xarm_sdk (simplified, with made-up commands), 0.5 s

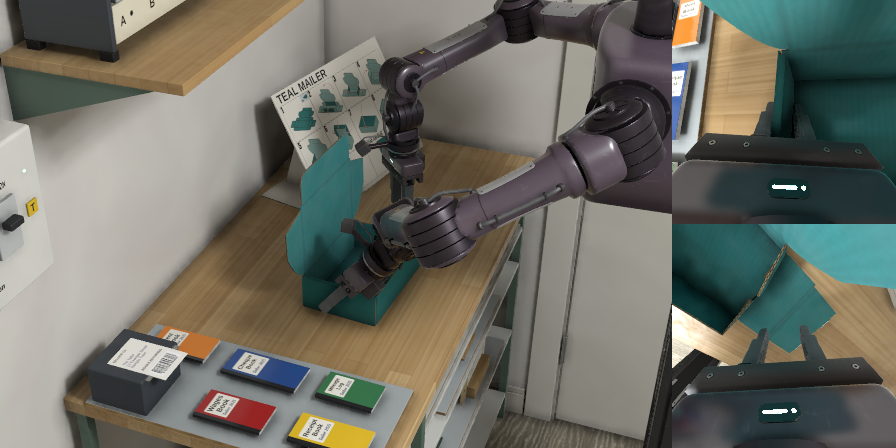R 507 -186 96, -1 0 -100, 63 -78 -1, 45. L 568 110 26, 64 12 -76, -13 -95 -27, 26. Base. Camera 47 1624 1199, 27 -81 -53, -95 -31 -1
right.set_servo_cartesian([506.9, -186.0, 95.8, -179.7, 0.3, 38.8])
right.set_gripper_position(348)
left.set_servo_cartesian([568.2, 109.7, 26.2, -160.4, -36.6, -19.9])
left.set_gripper_position(200)
base.move(0.0, 0.0, 0.0)

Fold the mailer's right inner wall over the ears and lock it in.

right.set_servo_cartesian([503.1, -217.1, 87.5, -179.6, -0.2, 17.0])
right.set_gripper_position(541)
left.set_servo_cartesian([569.4, 111.5, 13.6, -159.7, -38.2, -20.3])
left.set_gripper_position(197)
base.move(-0.1, 0.0, 0.0)
